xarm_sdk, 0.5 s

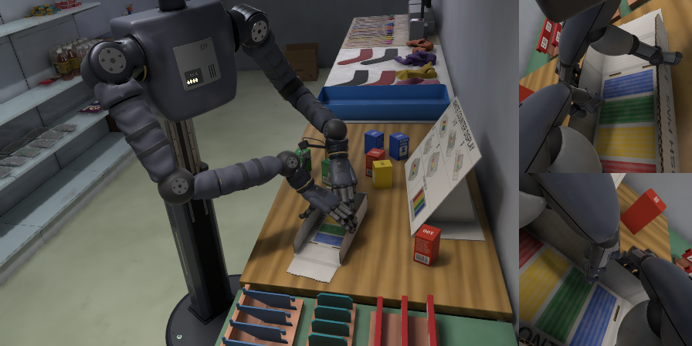R 416 150 49, 0 0 -100, 92 40 0, 96, tips 15 -33 109, 21 125 110, 4 124 113, -13 122 112, -28 117 92. L 383 235 61, 0 -1 -100, -76 65 0, 96, tips 15 13 122, 21 -106 124, 4 -106 125, -12 -107 122, -21 -38 55. Base. Camera 1106 -624 825, -68 54 -49, 67 74 -12
right.set_servo_cartesian([416.3, 149.6, 49.2, -180.0, 0.1, 113.3])
right.set_gripper_position(850)
right.move_thumb(15.2, -33.0, 109.3)
right.move_index(20.8, 124.6, 110.1)
right.move_middle(3.7, 124.0, 113.4)
right.move_ring(-12.5, 122.5, 112.0)
right.move_little(-28.3, 117.3, 91.8)
left.set_servo_cartesian([383.4, 235.4, 60.7, 180.0, -0.4, -130.3])
left.set_gripper_position(850)
left.move_thumb(15.0, 12.7, 122.5)
left.move_index(21.0, -105.6, 124.0)
left.move_middle(4.0, -106.2, 124.9)
left.move_ring(-12.4, -106.8, 121.7)
left.move_little(-20.8, -37.5, 54.5)
base.move(0.0, 0.0, 0.0)

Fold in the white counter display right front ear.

right.set_servo_cartesian([416.5, 150.6, 47.5, -180.4, 0.1, 113.2])
right.move_thumb(15.2, -28.8, 112.7)
right.move_index(20.7, 123.9, 111.6)
right.move_middle(3.7, 123.0, 113.4)
right.move_ring(-12.5, 120.3, 112.9)
right.move_little(-28.2, 117.9, 92.4)
left.set_servo_cartesian([383.8, 235.2, 12.1, 180.0, -0.3, -130.3])
left.move_index(21.0, -106.2, 124.7)
left.move_middle(4.0, -106.3, 124.9)
left.move_ring(-13.0, -106.7, 121.8)
left.move_little(-20.8, -37.6, 54.9)
base.move(0.1, 0.0, 0.0)
